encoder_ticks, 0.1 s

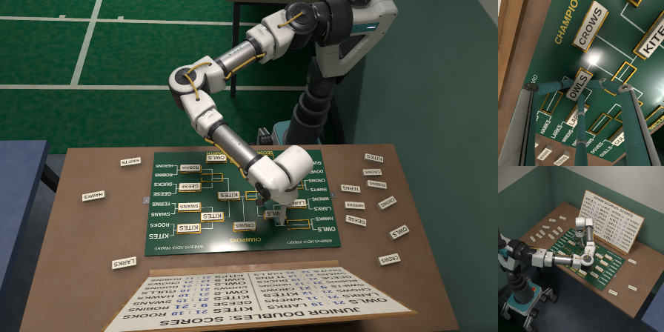R joints 76 70 -70 100 -97 92 39, 511 -358 830, 1 1 -100, -98 17 -1, 26, tips 0 -23 200, 16 9 199, -15 9 199. Torso joints 271. Base. Camera 825 -595 1743, -47 18 -87, 24 97 8
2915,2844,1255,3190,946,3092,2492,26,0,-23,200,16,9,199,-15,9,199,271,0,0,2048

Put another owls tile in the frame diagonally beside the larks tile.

2914,2845,1254,3190,946,3091,2492,26,0,-23,200,16,10,200,-16,10,200,271,0,0,2048
